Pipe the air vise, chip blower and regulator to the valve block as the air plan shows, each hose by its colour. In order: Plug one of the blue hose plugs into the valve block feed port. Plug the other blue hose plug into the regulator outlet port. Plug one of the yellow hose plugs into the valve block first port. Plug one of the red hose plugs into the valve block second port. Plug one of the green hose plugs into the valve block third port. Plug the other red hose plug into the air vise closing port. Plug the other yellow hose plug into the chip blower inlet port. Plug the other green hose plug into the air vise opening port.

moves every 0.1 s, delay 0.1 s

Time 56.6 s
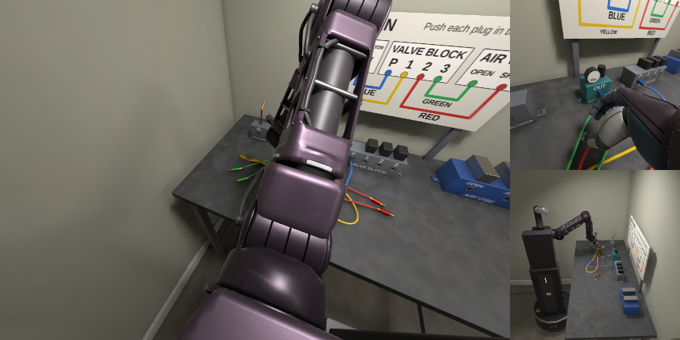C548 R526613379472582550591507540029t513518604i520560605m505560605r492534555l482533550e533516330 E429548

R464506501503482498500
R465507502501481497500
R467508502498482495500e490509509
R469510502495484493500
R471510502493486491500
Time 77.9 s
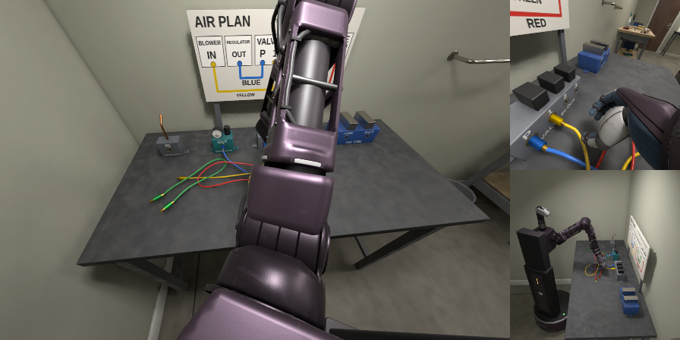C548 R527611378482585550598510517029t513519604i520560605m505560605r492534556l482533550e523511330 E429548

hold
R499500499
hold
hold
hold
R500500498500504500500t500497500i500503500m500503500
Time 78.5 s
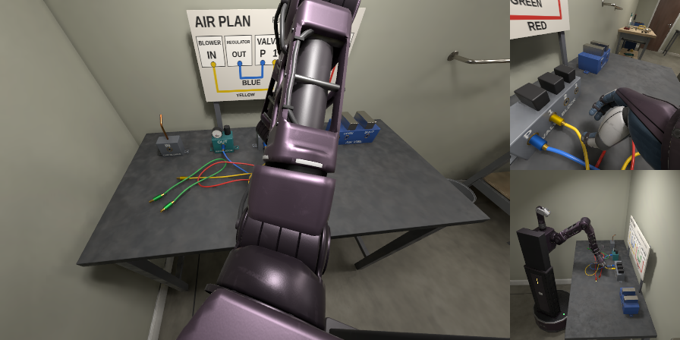C548 R527611377482585550598510517029t513519604i520560605m505560605r492534556l482533550e523511330 E429548

R501501497499508500500
R501502497497512500500
R501503496496514500500t500499500
R501503495495517500500
R502503495495518500500
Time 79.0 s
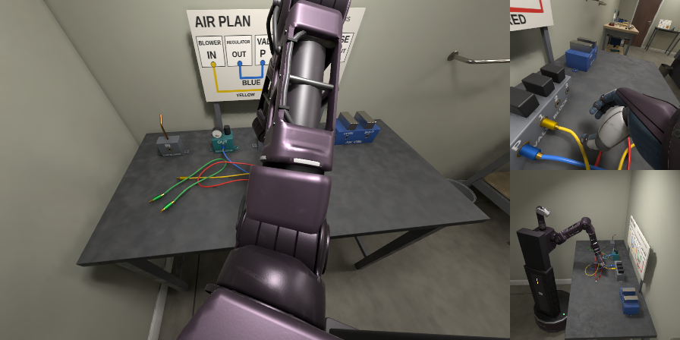C548 R528612376493587549599511496034t512516604i520563605m505563605r492534556l482533550e519512331 E429548

R502503495495518500500
R502503495495519501500e497507506
R502504495495519501500
R502504495495518502500
R502504495495518502500
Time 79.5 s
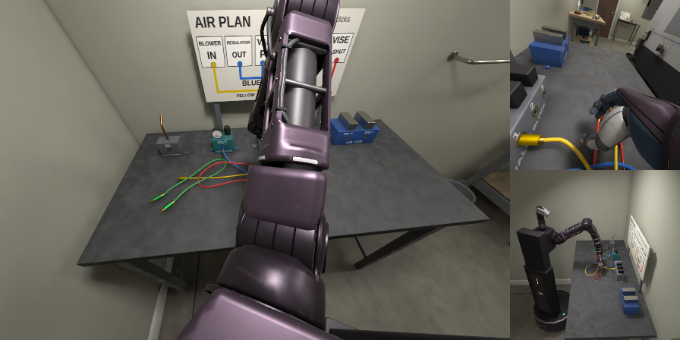C548 R530615373506591541592511463034t512516604i520563605m505563605r492534556l482533550e519516334 E429548

R503503495495518502500
R503503495496519502500
R503503496496519503500
R502504496496518503500
R502504495496518503500
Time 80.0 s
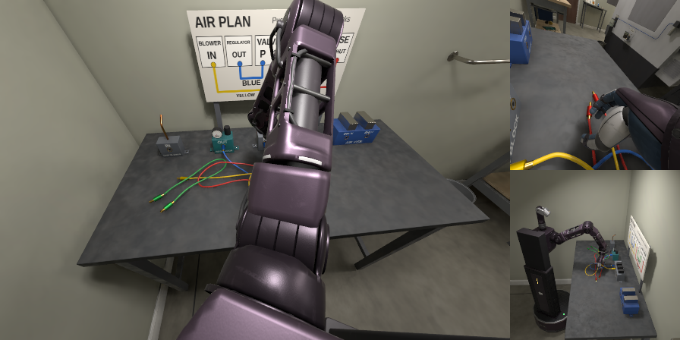C548 R532617371513594530575511435034t512516604i520563605m505563605r492534556l482533550e523521336 E429548

R503504495497518504500
R503503495497518504500
R503503495497518504500
R503504495497518504500
R504504495498519504500
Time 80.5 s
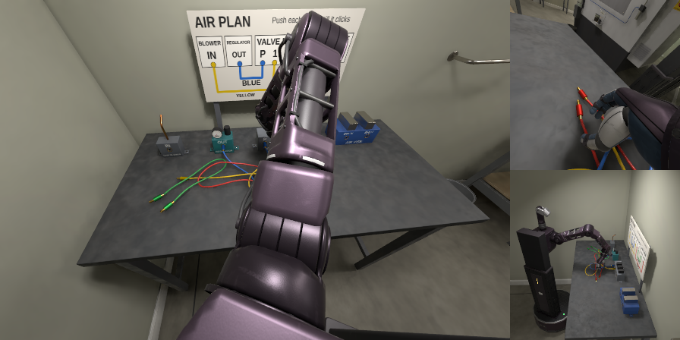C548 R533619369514597520549511414034t512516604i520563605m505563605r492534556l482533550e527525338 E429548

R503504495498519504500
R504503495498518505500
R503503496499518505500
R503503496499517504500
R503503495499516504500
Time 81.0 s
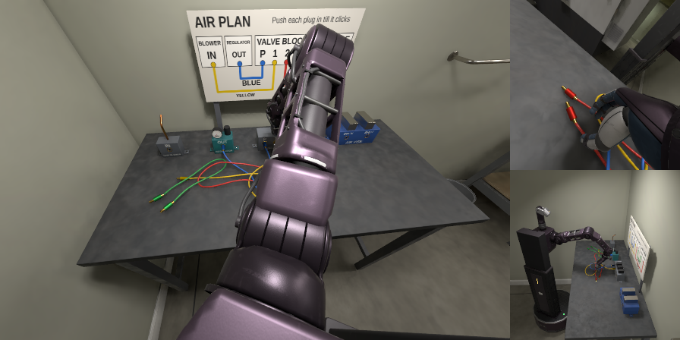C548 R535621367512598513518511402034t512516604i520563605m505563605r492534556l482533550e531529338 E429548

R502502496500512503500
R501501497500508502500
R500501498500504501500
hold
hold
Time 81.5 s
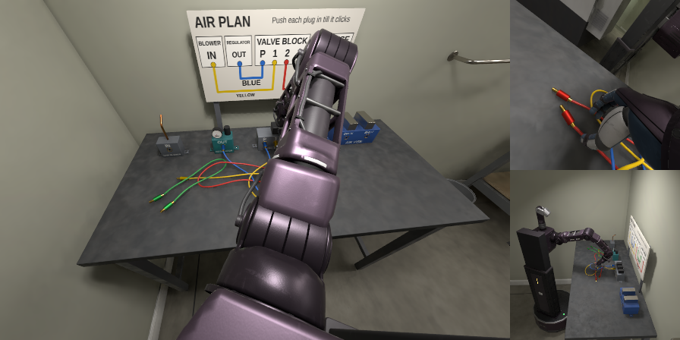C548 R536622366510599511505511401034t512516604i520563605m505563605r492534556l482533550e532530338 E429548

R500499499500500500500
hold
hold
hold
R504506499
R510513499
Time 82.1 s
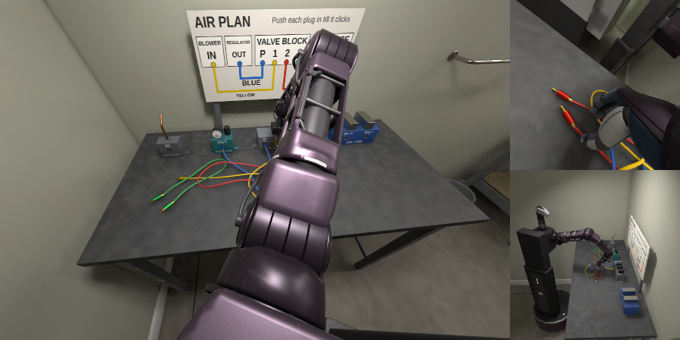C548 R537623366510599511505511401034t512516604i520563605m505563605r492534556l482533550e533530338 E429548

R513517498
R513516498
R509514498
R504511499
R501509499
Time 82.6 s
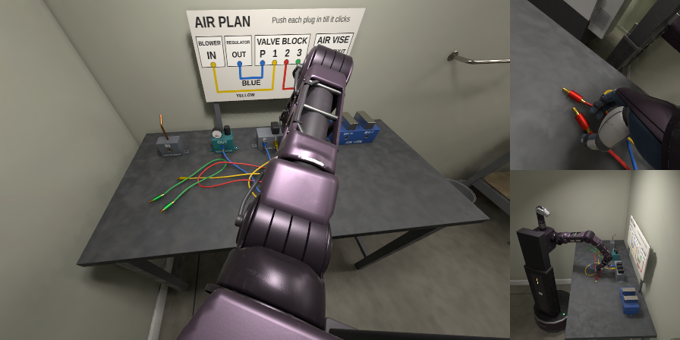C548 R542631365510599511505510401034t512516604i520563605m505563605r492534556l482533550e534536339 E429548

R500508499
R499505499
R499502499
hold
Rt500505500i500496500m500495500
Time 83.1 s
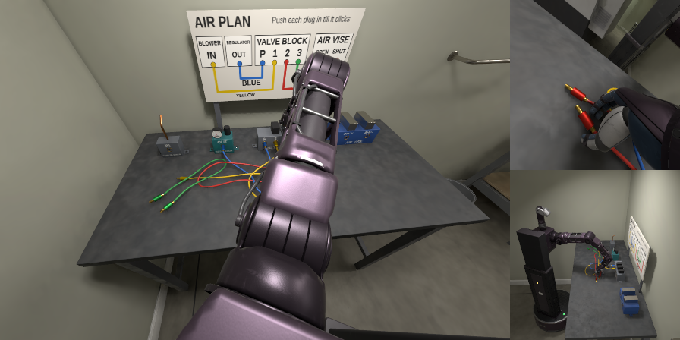C548 R542633365510599511505510401034t512516604i520563605m505563605r492534556l482533550e534538340 E429548

hold
Rt500505500m500495500
Rt500504500i500496500m500495500
Rt500504500i500496500m500495500
Rt500504500m500495500
